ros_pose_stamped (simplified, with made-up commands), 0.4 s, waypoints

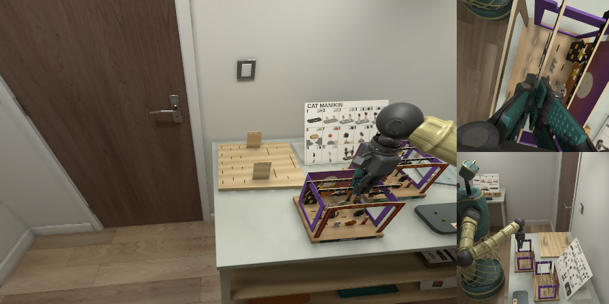R 487 -481 203, -1 0 -100, 100 -8 -1, 3. Base. Camera 136 -16 671, 78 -13 -62, -16 -99 0
pose: {position: {x: 0.4873, y: -0.4808, z: 0.2030}, orientation: {x: -0.734, y: -0.680, z: 0.002, w: 0.003}}
gripper: {position: 0.0028}
base: {forward: 0.0000, left: 0.0000, turn_left: 0.000}

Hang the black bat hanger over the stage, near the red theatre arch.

pose: {position: {x: 0.4870, y: -0.4814, z: 0.1885}, orientation: {x: -0.734, y: -0.679, z: 0.003, w: 0.001}}
gripper: {position: 0.0000}
